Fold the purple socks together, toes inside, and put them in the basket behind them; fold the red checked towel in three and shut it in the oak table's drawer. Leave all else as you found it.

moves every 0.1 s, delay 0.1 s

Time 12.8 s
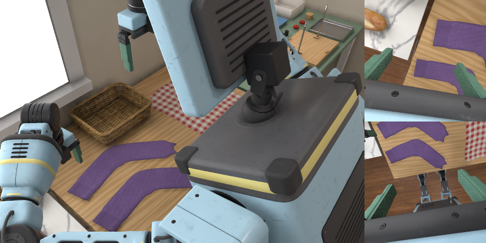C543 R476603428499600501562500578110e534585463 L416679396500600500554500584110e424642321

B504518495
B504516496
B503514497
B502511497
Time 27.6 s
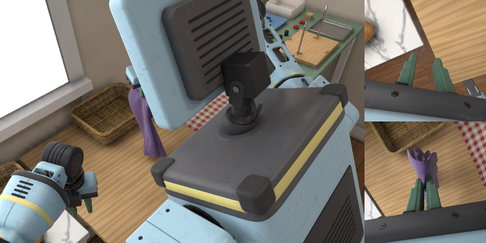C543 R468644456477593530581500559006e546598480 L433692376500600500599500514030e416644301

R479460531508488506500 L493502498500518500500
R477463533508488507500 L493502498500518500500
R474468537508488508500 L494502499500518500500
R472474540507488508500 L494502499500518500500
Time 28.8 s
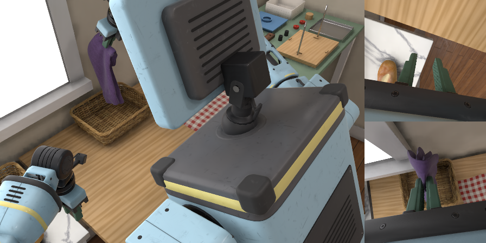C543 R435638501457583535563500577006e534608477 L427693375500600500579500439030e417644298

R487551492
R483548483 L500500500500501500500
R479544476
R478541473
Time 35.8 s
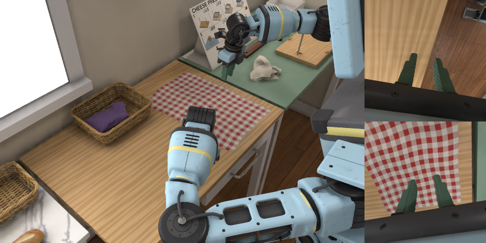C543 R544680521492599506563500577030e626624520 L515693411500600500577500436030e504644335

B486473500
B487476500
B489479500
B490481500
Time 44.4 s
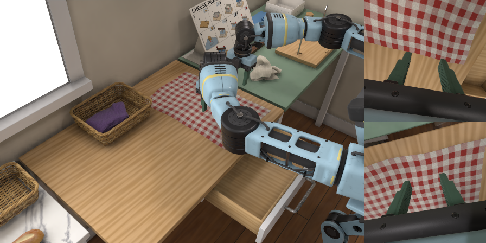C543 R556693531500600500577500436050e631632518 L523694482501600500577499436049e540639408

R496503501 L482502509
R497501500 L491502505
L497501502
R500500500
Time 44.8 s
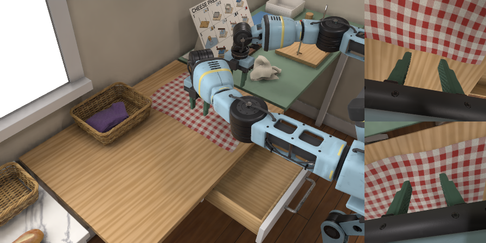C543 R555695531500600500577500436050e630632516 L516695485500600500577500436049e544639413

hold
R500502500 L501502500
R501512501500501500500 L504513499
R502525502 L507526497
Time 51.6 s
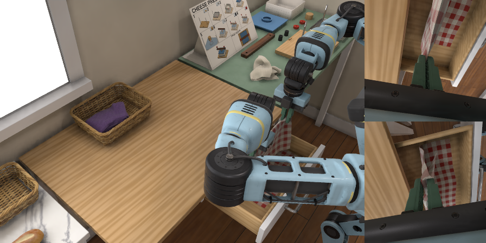C543 R590701479501600500577499437009e646626528 L553703433500600499577499436003e524634362

R484526514 L483525514
R497521503 L496521502
R510520491 L510521491e500506497
R519523484 L519523485e500509494
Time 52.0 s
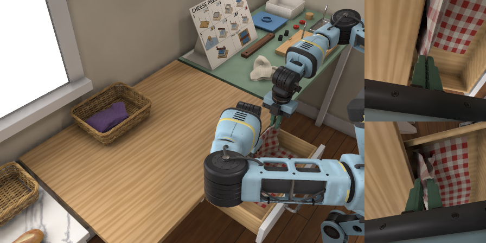C543 R589712481500600500577500437009e644632527 L551713434500600500577500436003e524639364

R522526482 L522526482e501514495
R523528480 L523529481
R523529480 L522529481
R523528481 L522529480
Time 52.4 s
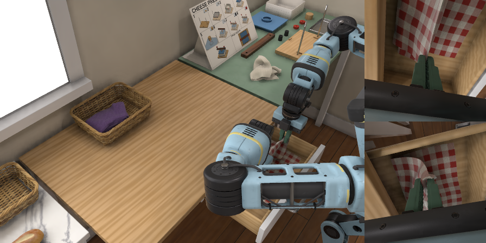C543 R599724472500600500577500437009e644640527 L561725426500600500577500436003e525646362

R523527481 L522528480
R520525483 L520525483
R516521486e497514495 L517521486
R513516490 L512516490
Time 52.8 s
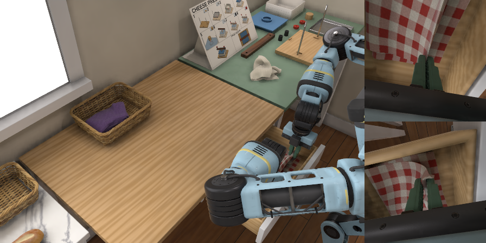C543 R608735465500600500577500437009e643648525 L570736419500600500577500437003e526654360

R509511493 L509511492
R505506496 L505506496
hold
hold
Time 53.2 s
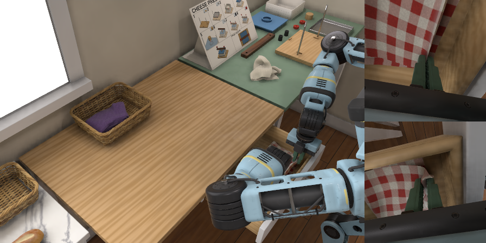C543 R610738463500600500577500437009e642650524 L572739417500600500577500437003e527656360

hold
R500499500500500500510 L500500499500500500509
R501499499500500500513 L501499499500500500520
R501499499 L502499499
R501497499 L501497499
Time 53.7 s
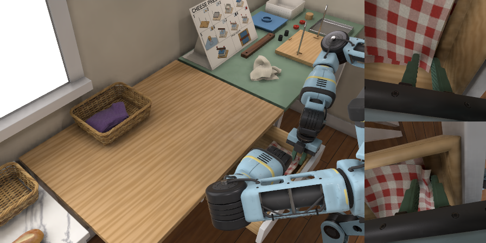C543 R610738463500600500577500437022e643650524 L573739417500600500577500437023e527656360

R500490500 L501487500
R499482501 L501476503e496485503
R499474503 L506465507
R499467505 L513458511
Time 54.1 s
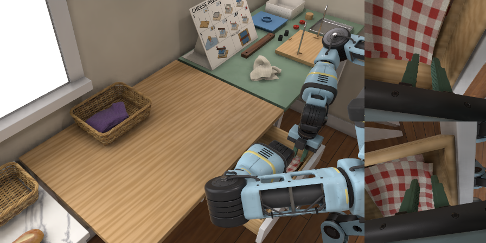C543 R610731463500600500577500437022e643646526 L574729418500600501577500437023e526651361

R498464506e505473507 L524463515
R499464508500500500509e506471506 L534473519499500500503
R500465509e509475506 L541484521500500501500
R500466510500500500519e512478506 L545492520502500503500
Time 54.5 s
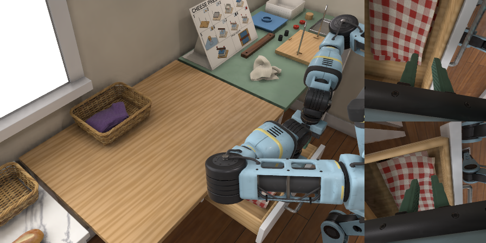C543 R610716466500600500577500437029e645636528 L585717425499600500577501437026e526648372

R500467512e514478506 L547497515505500506500
R500467513500500499509e515478506 L547499509508500509500
R501469514e516480506 L545503496508500510500
R501470515500500500507e519480506 L540507485508500509503
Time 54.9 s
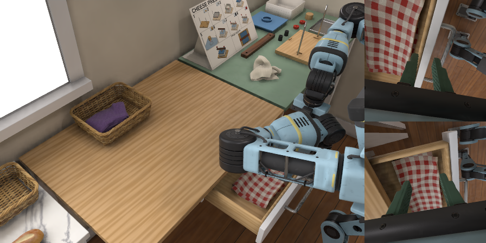C543 R610700472500600500577500437050e653624532 L607716429487599510576516437026e540655404

R501474515 L527516484508500508500
R500478514500500500503 L515524490506500507500
R501485510 L505526495503500504500
R501488508 L500518499
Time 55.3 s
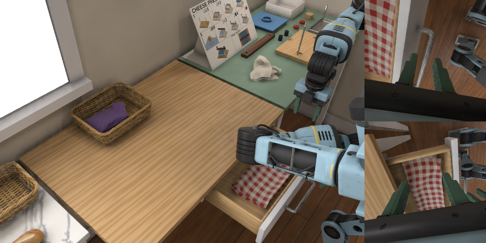C543 R610690478500600500577500437060e661619534 L615725425477596519574530440029e551664412

R500494505 L499510500
hold
hold
hold
hold
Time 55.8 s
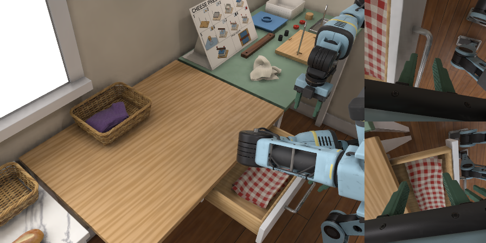C543 R610688479500600500577500437060e662618534 L615727425477596519574530440029e551665411

L497514502
L494527505e498507496
L494526505e498506497
L494517504500500500497
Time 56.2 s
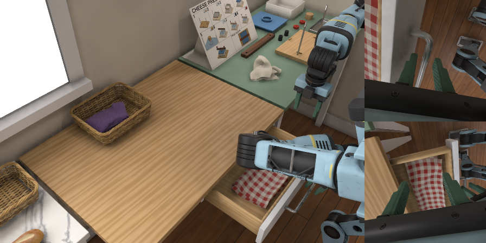C543 R610689479500600500577500437060e662619534 L613736426477596519574530440029e550667410

R500499500 L491509507
L486503512500500500492
L476499521501500501500
L465498529502500502500e482478492
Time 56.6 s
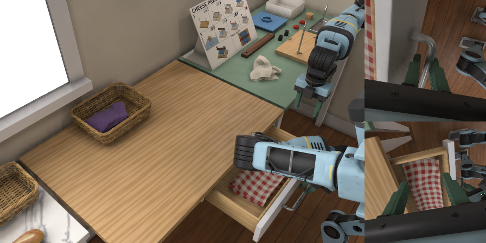C543 R610688479500600500577500437060e662618534 L607738431477595519574530439018e547664407

L460498534504500504500e484477493
L459498534505500505500e487480494
L460498534505500506500e490483495
L459498533505500506497e492486495
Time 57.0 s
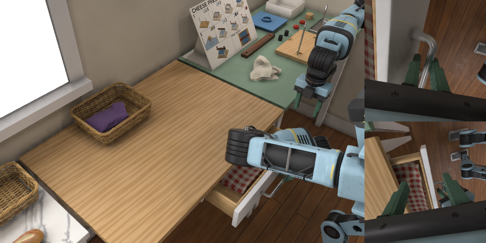C543 R610688479500600500577500437060e662619534 L590738445470592524571538441018e541656404

L460498533504500504500e492486495
L461499532502499502500e493487496
L468498526
L476498520501500501500
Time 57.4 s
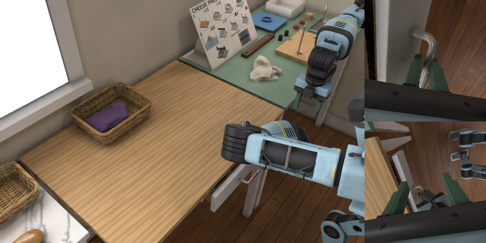C543 R610688479500600500577500437060e662619534 L575738457467590527570543443015e539652403

L484499514
L489499509
L495500504
hold
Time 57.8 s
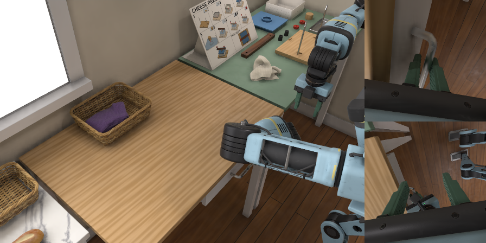C543 R610688479500600500577500437060e662619534 L570738462467590527570543442017e538650402

hold
L502479494
L507459484500499500511e490473492
L507449478498500496500e486464485
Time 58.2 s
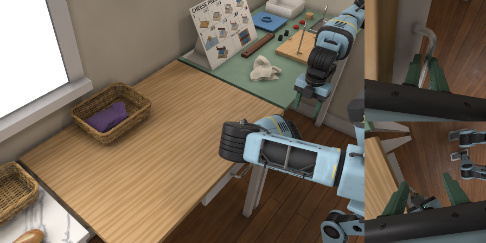C543 R610689479500600500577500437060e662619534 L570733460466590527570543443016e537648401

L505455471493500492520e484465477
L500456469491500489500e484465470
L497457469490500488513
L496463471490500489500
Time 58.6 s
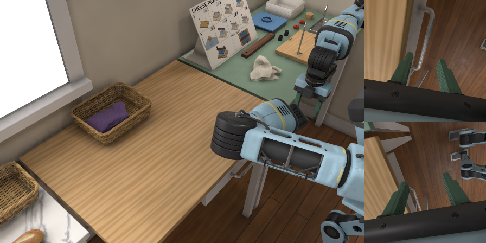C543 R610689479500600500577500437060e662619534 L571710446480597517575526439055e529629388

L496469475491500490505
L496477480493500492500
L497484486495500495500
L498492492497500497500
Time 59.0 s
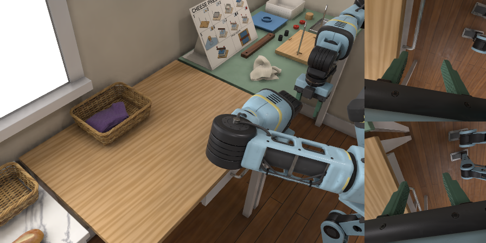C543 R610688479500600500577500437060e662619534 L569700438491599508577512437060e526624378

hold
hold
hold
hold
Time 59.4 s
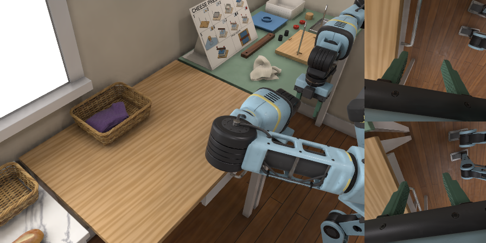C543 R610688479500600500577500437060e662619534 L569698437493600506577510437060e526623376

hold
hold
hold
hold
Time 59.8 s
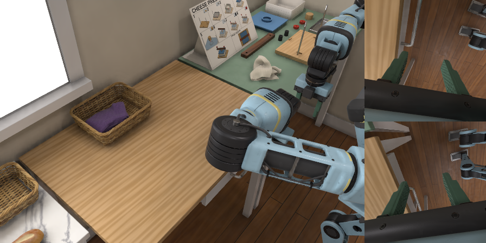C543 R610688479500600500577500437060e662619534 L569699437492600506577510437060e526623376

hold
hold
hold
hold
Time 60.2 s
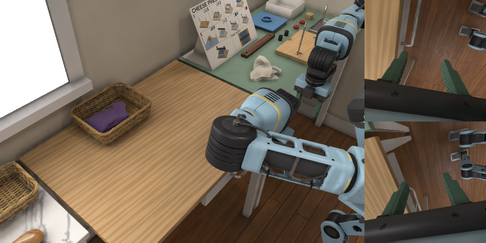C543 R610688479500600500577500437060e662619534 L569699437492600506577510437060e526623376

done
